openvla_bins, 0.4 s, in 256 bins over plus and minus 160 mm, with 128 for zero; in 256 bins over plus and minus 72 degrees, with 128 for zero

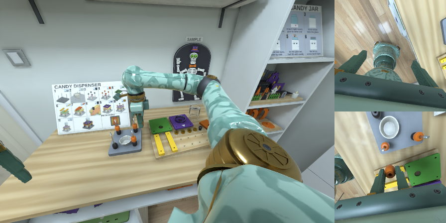R -124 55 527, 1 86 51, -14 -50 85, 25. L -279 136 147, 0 85 53, 51 -45 73, 110. Base. Head -60 32. Camera 478, 0 -85 -53

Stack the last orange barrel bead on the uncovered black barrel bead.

58 110 124 128 125 126 35 128 128 128 128 128 128 255 128 128 128 128 128
